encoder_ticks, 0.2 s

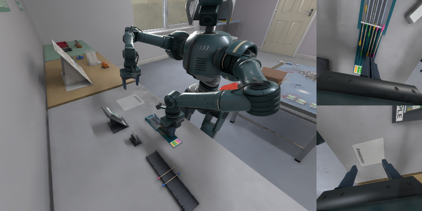R joints 109 40 -108 109 -84 94 -25, 428 -209 155, 0 -27 -96, 100 0 0, 72. L joints 92 42 -112 114 -97 70 -17, 395 158 20, 0 -1 -100, -100 -1 0, 2. Torso joints 440. Base. Camera 718 544 558, -44 -68 -58, -83 56 -4
3290,2506,819,3287,1091,3122,1769,72,3099,2528,776,3347,945,2849,1857,2,440,0,0,2048

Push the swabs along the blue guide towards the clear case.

3292,2507,820,3286,1094,3124,1767,72,3091,2468,789,3329,951,2855,1899,6,438,0,0,2048
